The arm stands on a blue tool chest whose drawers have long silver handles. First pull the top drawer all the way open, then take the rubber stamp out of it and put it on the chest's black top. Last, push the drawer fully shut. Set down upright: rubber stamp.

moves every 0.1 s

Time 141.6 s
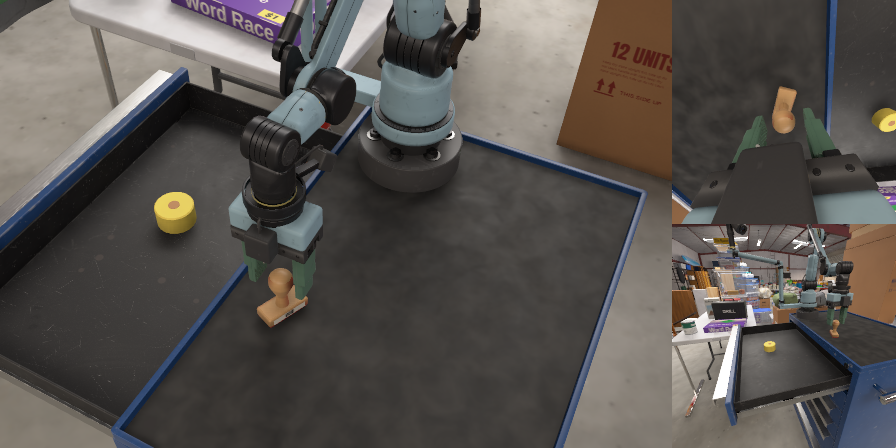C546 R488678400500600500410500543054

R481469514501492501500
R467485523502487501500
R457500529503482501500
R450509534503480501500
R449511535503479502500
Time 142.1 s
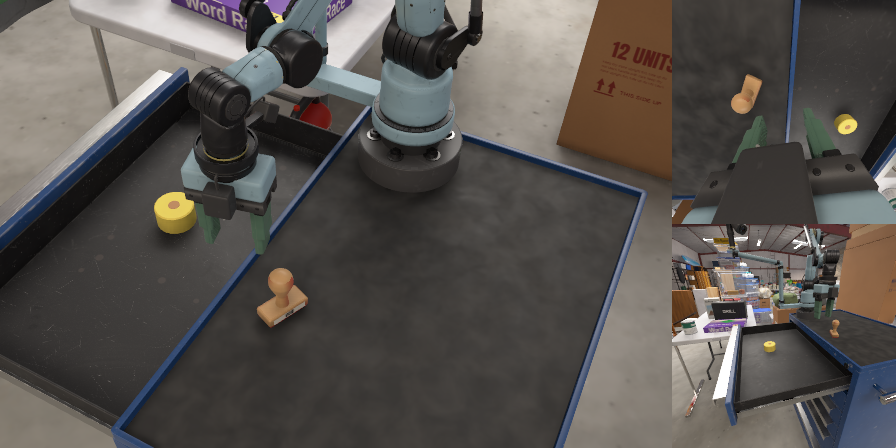C546 R472670411499600503402499521054

R449512535503479502500
R450512535503479502500
R449512535504479502500
R450512534504479502500
R449512534504479501500
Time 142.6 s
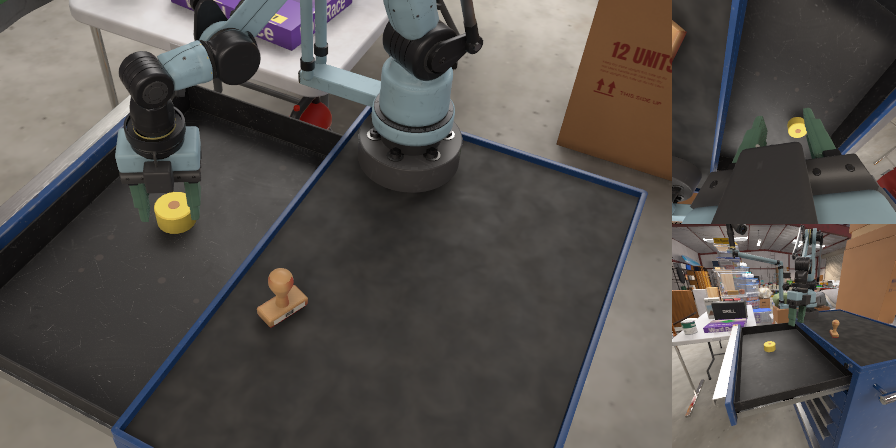C546 R448676428495600507401496486054

R449512535503479501500
R450511534503480502500
R450511534503480502500
R449511534503479502500
R449511534503479502500
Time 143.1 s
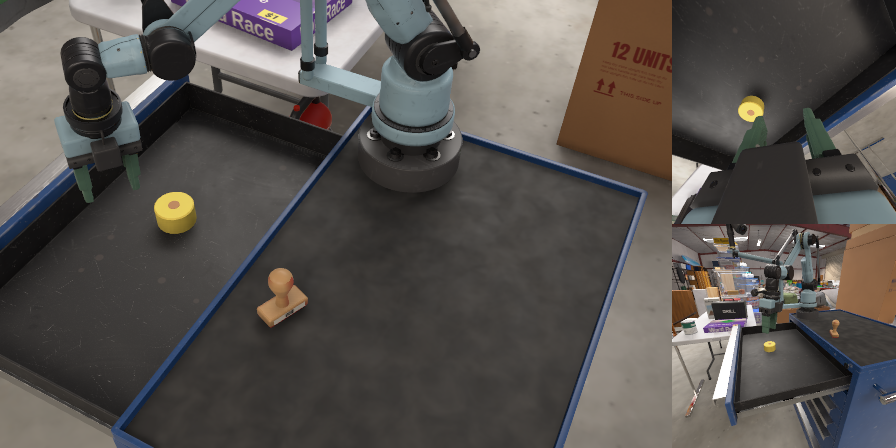C546 R423681445491599509412496453054

R450511534503479502500
R450511534504479502500
R449512534504479502500
R449512533503479501500
R449513533503480501500
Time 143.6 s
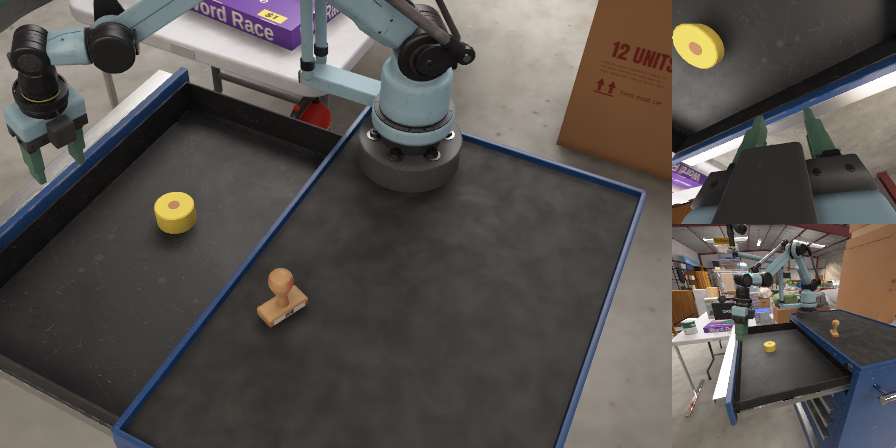C546 R399687461486598510433498426054

R451515532503480502500
R458524527502483502500
R467534521501488502500
R479537513501493501500
R489532505
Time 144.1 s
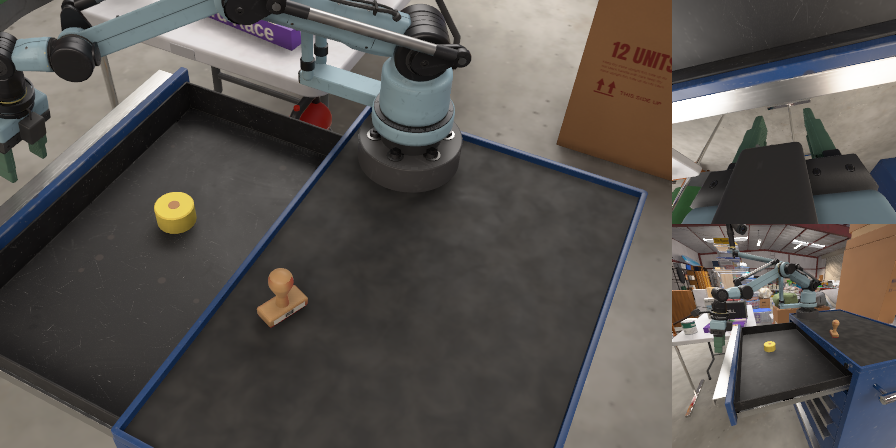C546 R381700474482598509454500411054

R496519501
hold
hold
hold
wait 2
R508500495
